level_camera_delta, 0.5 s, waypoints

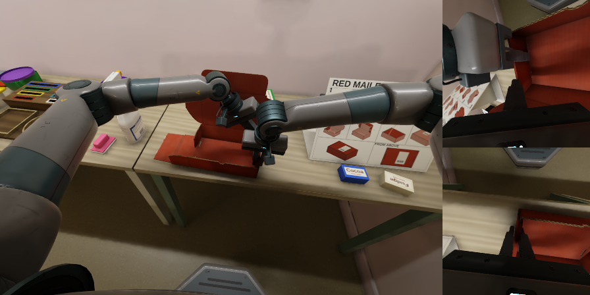R 136 543 397, 5 98 21, -98 0 20, 13. L 145 485 458, 61 79 -7, -76 61 21, 0. Base. Camera 1352, 0 76 65, 100 0 0

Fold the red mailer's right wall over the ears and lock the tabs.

R501502502500500500499 L498528500500500505500 B500500500
